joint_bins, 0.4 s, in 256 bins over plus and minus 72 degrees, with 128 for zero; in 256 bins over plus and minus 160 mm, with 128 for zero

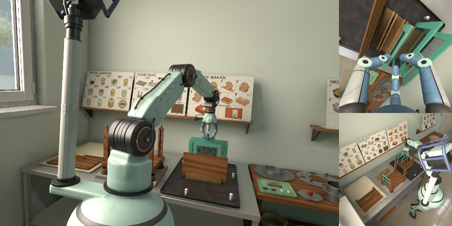R joints 20 43 63 3 67 -20, 597 -216 231, 3 0 -100, 100 -2 3, 24, tips 0 -20 146, 17 10 146, -17 10 146. Torso joints 307. Base. Camera -627 -283 533, 96 25 -14, 26 -97 5

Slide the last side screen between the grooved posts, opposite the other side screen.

128 131 131 128 123 128 43 128 128 128 128 128 128 128 128 128 128 128 128 128
